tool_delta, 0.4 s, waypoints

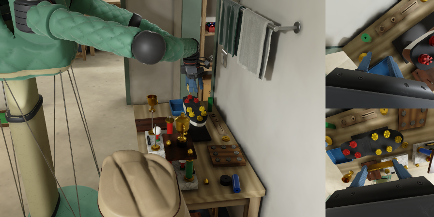R 132 688 1550, 1 100 0, 13 0 -99, 71. L 213 822 1818, 21 96 -16, -66 2 -75, 46. Base. Camera 980, 0 46 89, 100 0 0

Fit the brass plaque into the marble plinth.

R409524467500499500490 L524444532501505491500 B500500500
